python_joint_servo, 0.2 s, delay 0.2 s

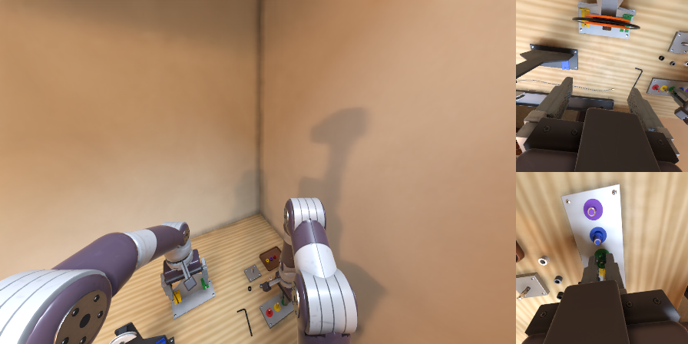R joints 25 29 29 116 0 7 60, 331 -314 44, 0 0 -100, -100 -9 0, 15. L joints -26 15 18 94 0 54 26, 414 14 249, 0 0 -100, 0 -100 0, 94. Torso joints 714. Base. Camera 25 -42 820, 80 -39 -45, -44 -90 0
right.servo_j([0.431, 0.502, 0.499, 2.018, 0.001, 0.121, 1.049])
right.gripper.move(0.015)
left.servo_j([-0.458, 0.256, 0.310, 1.641, -0.001, 0.935, 0.458])
left.gripper.move(0.094)
torso.move(0.714)
base.move(0.000, 0.000, 0.000)

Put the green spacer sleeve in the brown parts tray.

right.servo_j([0.432, 0.500, 0.372, 1.896, 0.000, 0.376, 1.050])
right.gripper.move(0.010)
left.servo_j([-0.457, 0.260, 0.310, 1.638, -0.001, 0.936, 0.457])
